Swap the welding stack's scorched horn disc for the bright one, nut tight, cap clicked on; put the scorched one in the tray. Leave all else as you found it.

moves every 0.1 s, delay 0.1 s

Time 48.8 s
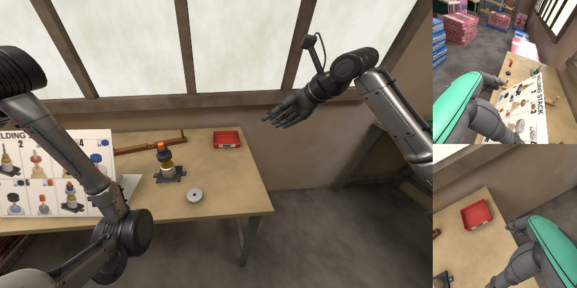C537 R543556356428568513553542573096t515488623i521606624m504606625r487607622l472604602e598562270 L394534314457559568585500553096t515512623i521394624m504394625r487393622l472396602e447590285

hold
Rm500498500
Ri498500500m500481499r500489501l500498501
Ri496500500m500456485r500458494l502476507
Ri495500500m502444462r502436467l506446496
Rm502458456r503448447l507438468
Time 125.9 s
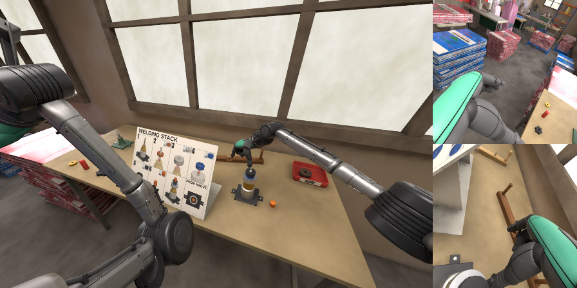C534 R531607373500600500437500577066t513492624i515604624m506543574r490541566l479539560e588562280 L395537321457560568585500553096t515512623i521394624m504394625r487393622l472396602e473584287

R497500470t503495499e522502486
hold
R499500498t501499500
hold
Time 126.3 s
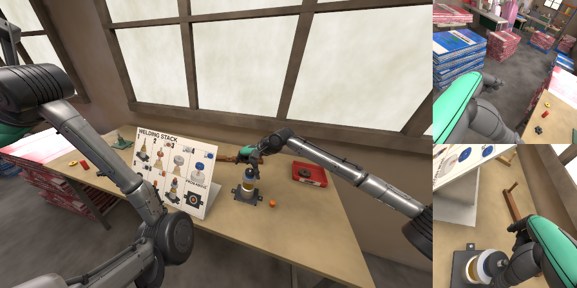C533 R531607364500600500436500577072t515487623i515604624m506543574r490541566l479539560e594563276 L395537321457560568585500553096t515512623i521394624m504394625r487393622l472396602e473584287

Rt500501500
R504498495t500506501i500494501
R510495487t500512501i500489501
R512495485t500516501i500488500
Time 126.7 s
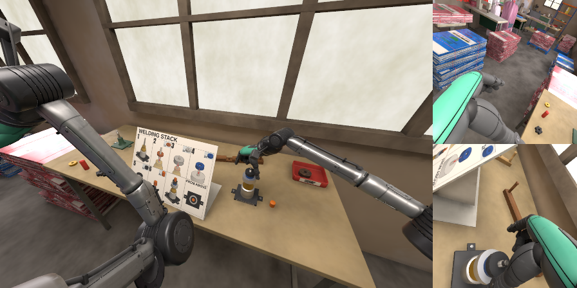C533 R532607362500600500436500577066t515491623i515600626m506543574r490541566l479539560e596563275 L395537321457560568585500553096t515512623i521394624m504394625r487393622l472396602e473584287

R507497490t500514500i500493499
Rt500513500i500492499
Rt500514500i500488500
Rt500514500i500487500
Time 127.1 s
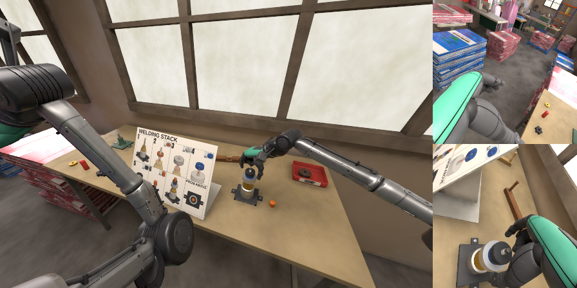C533 R534606359500600500437500577042t515508624i515587625m506543574r490541566l479539560e599563273 L395537321457560568585500553096t515512623i521394624m504394625r487393622l472396602e473584287

Rt500511500i500487500
Rt500509500i500488500
Rt500500501i500488500
Rt500495500i500488500
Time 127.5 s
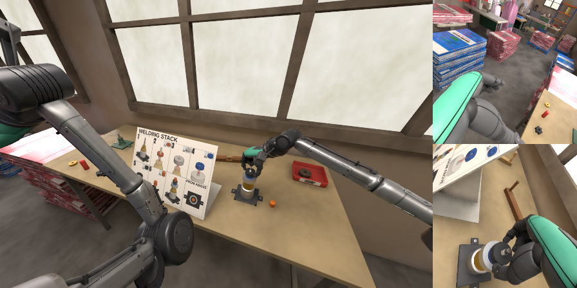C533 R534606359500600500436500577023t515520624i515572625m506543574r490541566l479539560e599563273 L395537321457560568585500553096t515512623i521394624m504394625r487393622l472396602e473584287

Rt501503499i501496499
Rt501513497i502489496m500500497r500500497l500500498
Rt502523495i504482493
Rt501519496i503483495m500500497r500500497l501500497
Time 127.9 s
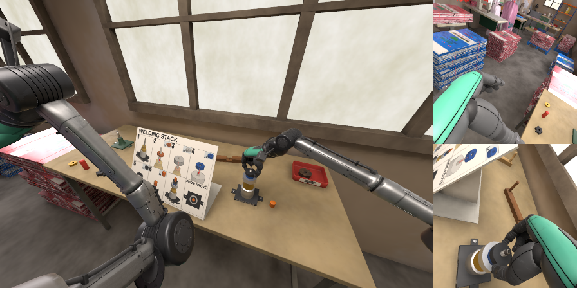C534 R534606359500600500436500577021t516520624i515569625m507544572r490541564l479539558e599563273 L395537321457560568585500553096t515512623i521394624m504394625r487393622l472396602e473584287

Rt501518496i503481495m500500497r500500497l501501497
R500499500500507500500t501519496i502479494m500500497
R500499500500519500500m500500497r500500497l500500498
R500500499500529500500t501520495m500500497r500500497l500500498
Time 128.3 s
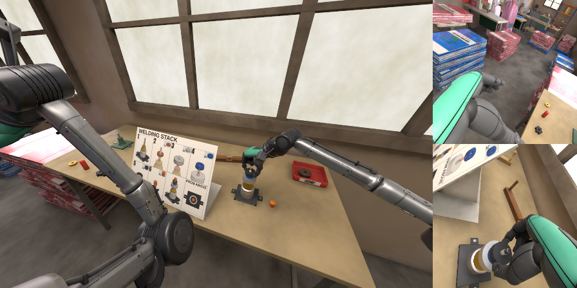C534 R534606359500600500445500584020t514521624i516568625m507544568r490541561l479540555e599563273 L395537321457560568585500553096t515512623i521394624m504394625r487393622l472396602e473584287

R501500500500534500500t503520495m500500497l500500498
R500500500500534500500m500500497r500501497l500501498
R500500500500534500500t506520496m500500497l500501498
R500499499500534500500e487501509
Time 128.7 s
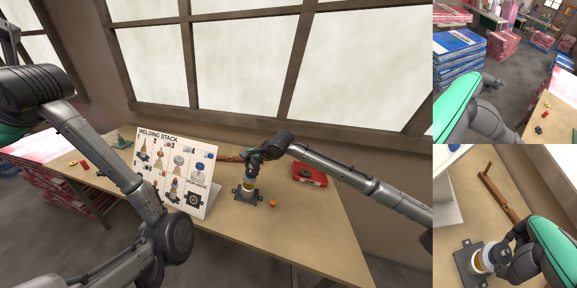C533 R534606359500600500482500598020t511521624i516568625m507544565r490541558l478540553e597564274 L395537321457560568585500553096t515512623i521394624m504394625r487393622l472396602e473584287

R500499500500535500500t508520496m500501498r500501498l500501499
R500499500500535499500
R500500499500535499500t510520495i502481494m500501499r500501499l500501499
R500499499500530500500t512521495r500501499
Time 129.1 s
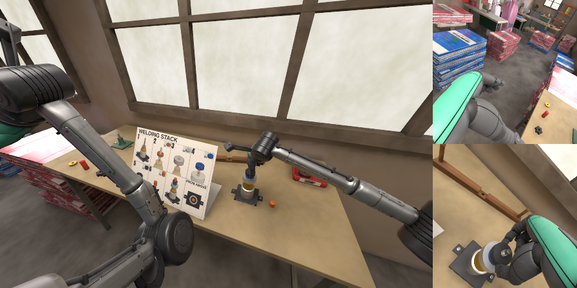C533 R534606359500600500529500596020t509521624i516568625m507545563r490542556l478542551e589565278 L395537321457560568585500553096t515512623i521394624m504394625r487393622l472396602e473584287

R500499500500489500500
hold
R501499499
hold
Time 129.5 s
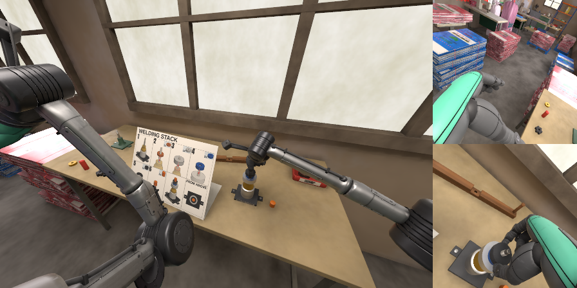C533 R535606359500600500525500597021t516520624i516568625m507545563r490543556l478542551e591565277 L395537321457560568585500553096t515512623i521394624m504394625r487393622l472396602e473584287

hold
R498500500t503512498i501490498
R499501500t500501500i500499500
Rt500499500i500501500
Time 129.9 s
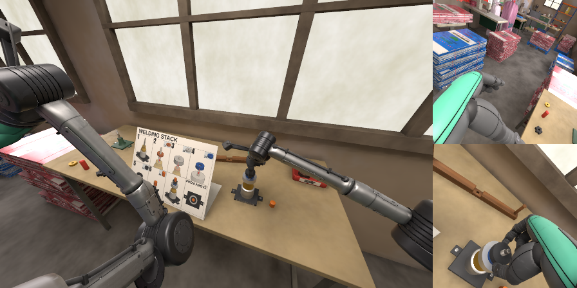C533 R535606359500600500525500597021t515520624i516568625m507545563r490543556l478542551e591565277 L395537321457560568585500553096t515512623i521394624m504394625r487393622l472396602e473584287

R499498500t501498500i500501500
R499486500t501498500i500502500
R500472499500501501500t501498500i500502500e503487503
R505468497502505506500t500494500i500509500m500499504r500498502l500499501
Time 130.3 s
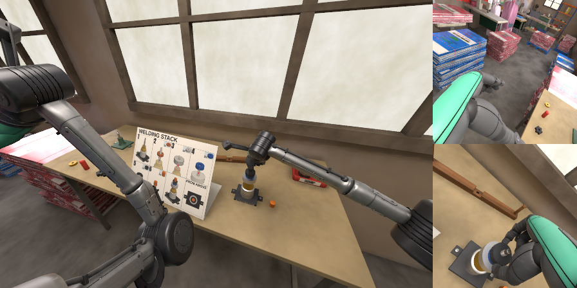C534 R534603359500600500525500597025t516518624i515571625m507545563r490543556l478542551e591563278 L395537321457560568585500553096t515512623i521394624m504394625r487393622l472396602e473584287

R511474492503509511500t500489500i500514500m500498507r500498506l501498505
R521490485506513517500t500485500i500518500m500499509r500500505l500498504
R530504479508515520500t500485500i500517500r500499504l501498504
R540518472509516521500m500501504r500500502l500499504
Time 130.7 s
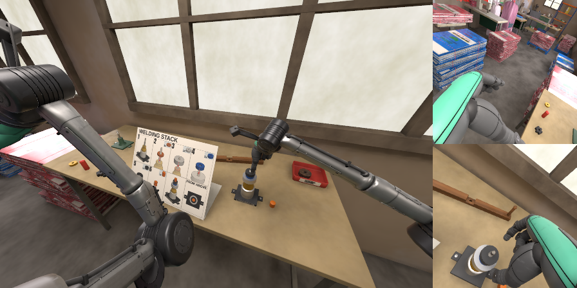C533 R539595356483598507538500593045t516505625i515587626m507543570r490541561l478540555e602566269 L395537321457560568585500553096t515512623i521394624m504394625r487393622l472396602e473585287

R543525469509516520500m500500503r500500502l501499504
R543532468510516518500t500499500r500500502l500500503e539507436
R539537470511515517500r500500502e532501438
R534542473511514516500r500500502e523500443
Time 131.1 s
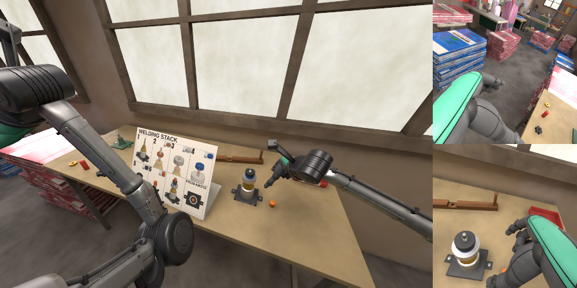C533 R555605345462589527558500582056t515498624i515595625m507543574r490541563l478539559e617569245 L395537321457560568585500553096t515512623i521394624m504394625r487393622l472396602e473584287

R529545478512514515500r500500502e513503453
R521545484511513514500
R513542490510511512500r500499501
R506534494508509509500
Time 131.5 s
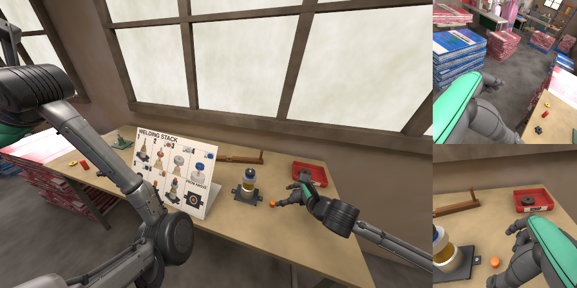C533 R566624337452573549572501569056t515498624i515595625m507543574r490541566l478539559e620572230 L395537321457560568585500553096t515512623i521394624m504394625r487393622l472396602e473584287

R503525497507507506500
R501514499
R501505500
R500500500
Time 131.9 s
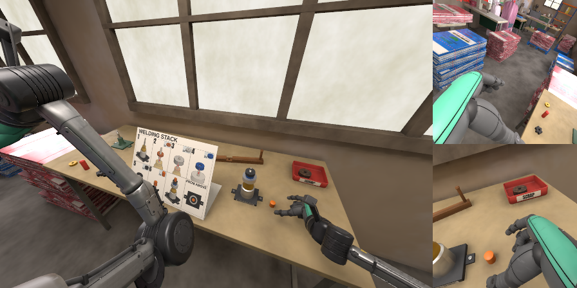C533 R567631336452567557576501565056t515498624i515595625m507543574r490540566l478539559e618577227 L395537321457560568585500553096t515512623i521394624m504394625r487393622l472396602e473584287

hold
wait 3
R499500501
R499500502
hold
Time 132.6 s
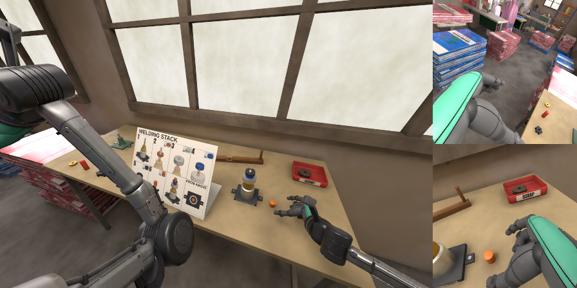C533 R566631337452567556576501564056t515498624i515595625m507543574r490540566l478539559e618577227 L395537321457560568585500553096t515512623i521394624m504394625r487393622l472396602e473584287

hold
hold
R494509509t500505500i500494500
R489519517t500511500i500489500
R486523520501500500500t500512500i500488500e482522518
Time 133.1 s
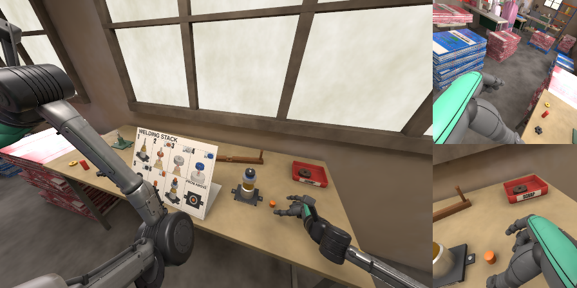C533 R565633339452567556576501565052t516501625i515592625m507543574r490540566l478539559e615581230 L395537321457560568585500553096t515512623i521394624m504394625r487393622l472396602e473584287

R489519516t500511500i500488500
R493511510t500511500i500488500
Rt500510500i500488500
Rt500509500i500488500
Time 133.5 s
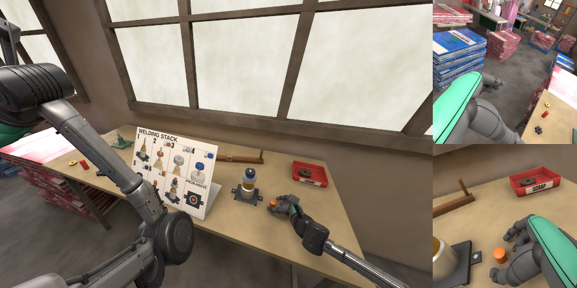C534 R561639345452566557576500565030t515515625i515576626m507543574r490540566l478539559e611585233 L395537321457560568585500553096t515512623i521394624m504394625r487393622l472396602e473584287

Rt500509500i500488500
Rt499509500i500488500
Rt500511500i500494500
Rt500511500i501494500
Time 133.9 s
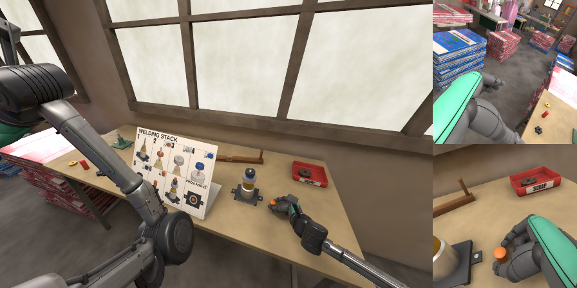C533 R561639345452566557576500564012t515526625i515562626m507543574r490540566l478539559e611585234 L395537321457560568585500553096t515512623i521394624m504394625r487393622l472396602e473584287

Rt500501499i500496499
Rt500503498i501490497m500500498r500500499l501500499
R500498500t500507497i502486495m500500497r500500497l501500497
R500486500t501511497m500500497
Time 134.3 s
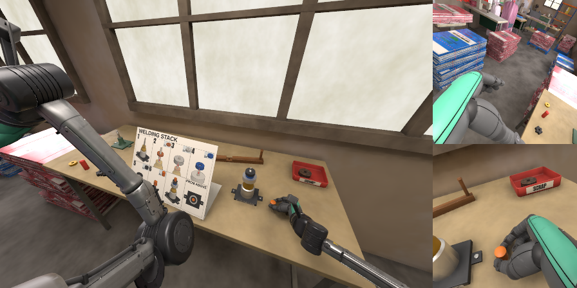C533 R561639345452567557577500564010t515527624i516559625m507543573r490540565l479539559e611585234 L395537321457560568585500553096t515512623i521394624m504394625r487393622l472396602e473584287

R499470500t501513497m500500497r500500497
R498455501500498499500m500500497r500500497l501501498
R495447503500497500500m500500497l501501498e513478506
R492444505500497500500m500500497r500500497l500501498e511478510
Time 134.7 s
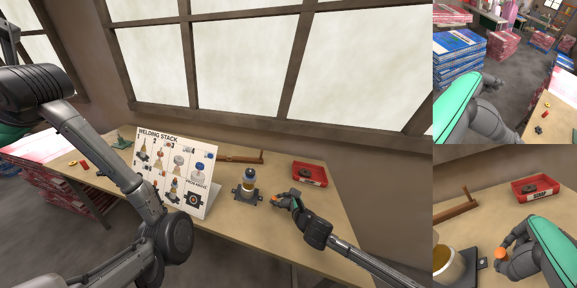C533 R560624345451567556575500566009t515527624i516558625m507544569r490540561l479540555e615580234 L395537321457560568585500553096t515512623i521394624m504394625r487393622l472396602e473584287

R488445507500496500500
R483447509500495500500m500500497r500500497l500500498
R479450512500495500500
R476459514500495500500m500500497r500501498l500501498
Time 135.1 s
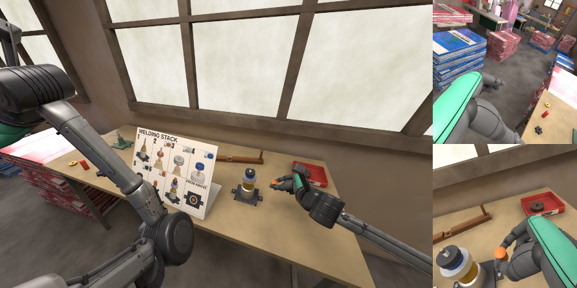C533 R555605348448567554572500569009t515527624i516558625m507544566r491540559l479540553e616574241 L395537321457560568585500553096t515512623i521394624m504394625r487393622l472396602e473584287

R476469514500495500500
R479480513500494500500e492497521
R484488510500494500500i502490497m500501498r499501499l500501499
R491495506500496500500
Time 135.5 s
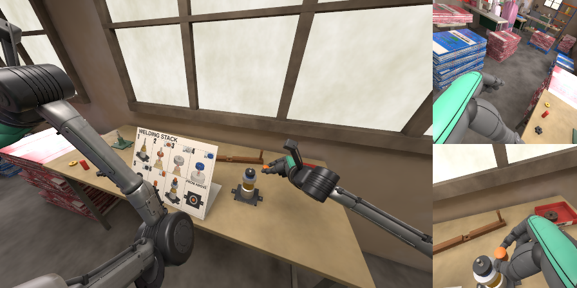C533 R546593353444567549566500575009t515527624i516558625m507544564r490541557l478541552e613574249 L395537321457560568585500553096t515512623i521394624m504394625r487393622l472396602e473584287

hold
Rr500502499
hold
hold
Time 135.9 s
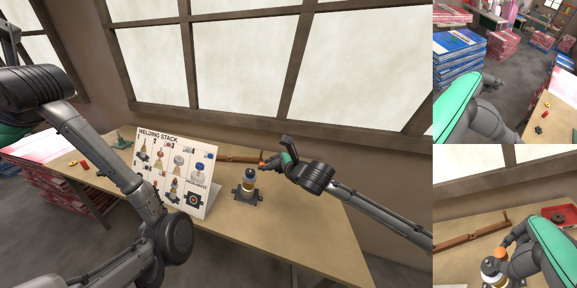C533 R545593354443567549565500576009t515528624i516559625m507545563r490543556l478542551e613574249 L395537321457560568585500553096t515512623i521394624m504394625r487393622l472396602e473584287

hold
hold
R500500499
hold
Rt502512497
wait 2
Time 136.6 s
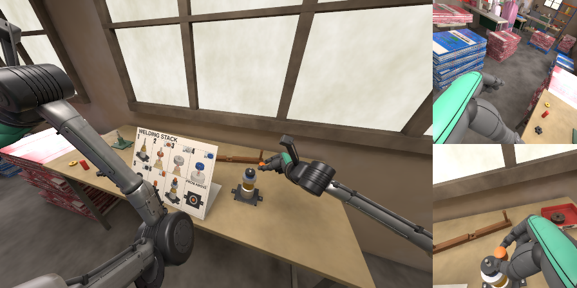C533 R545593354443567549565500576009t515528624i516559625m507545563r490543556l478542551e613574249 L395537321457560568585500553096t515512623i521394624m504394625r487393622l472396602e473584287

R490502505
R480504511
R476505513
R481504511
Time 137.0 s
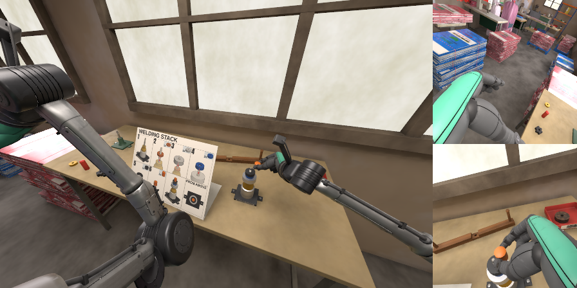C533 R538595358443567548565500576009t516528624i516559625m507545563r490543556l478542551e608577254 L395537321457560568585500553096t515512623i521394624m504394625r487393622l472396602e473584287

R489507506
R496510502
R500509499
hold
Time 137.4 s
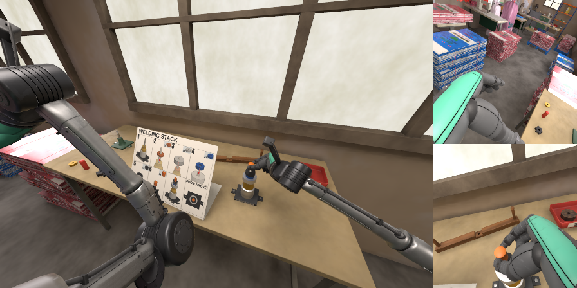C533 R536598359444567548565500576009t516528624i516559625m507545563r490543556l478542551e605579256 L395537321457560568585500553096t515512623i521394624m504394625r487393622l472396602e473584287

R500500500
hold
hold
R500506500t502518495i502483494m500500501
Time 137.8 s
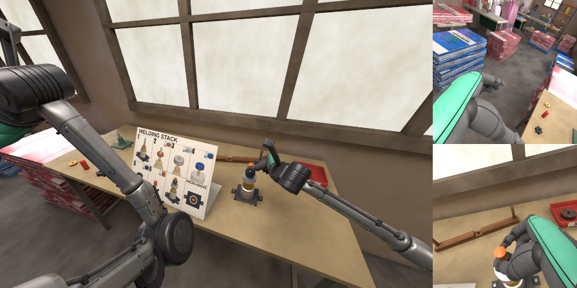C533 R536598359443567549565500576009t516528624i516559625m507545563r490543556l478542551e605579255 L395537321457560568585500553096t515512623i521394624m504394625r487393622l472396602e473584287

R500513500t503523492i503479491
R500517499i504478491e500503497
R500514499t502524492
R500506500t501523492m500500499
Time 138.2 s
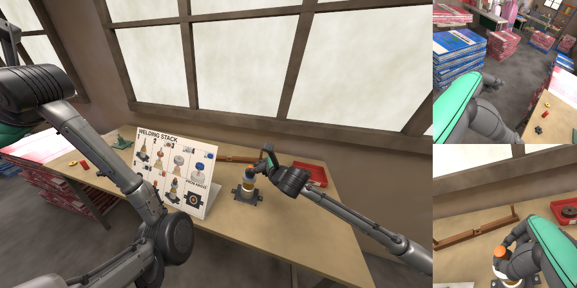C533 R536602359443566549565499576008t518529624i516559625m507545563r490543556l478542551e605580255 L395537321457560568585500553096t515512623i521394624m504394625r487393622l472396602e473584287

R499500500
R499499500
hold
R500500500
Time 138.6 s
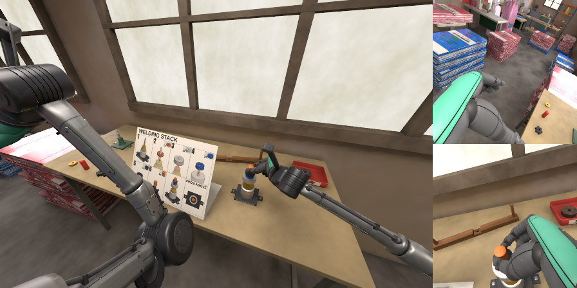C533 R536602358443567549565500576008t517529624i516559625m507545562r490543556l478542551e605580255 L395537321457560568585500553096t515512623i521394624m504394625r487393622l472396602e473584287

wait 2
Rt500512497i502488496
R500501501t501500500i500499500
Rt500499500i500501500
R500500499t500499500i500502500
R506492494t500499500i500502500
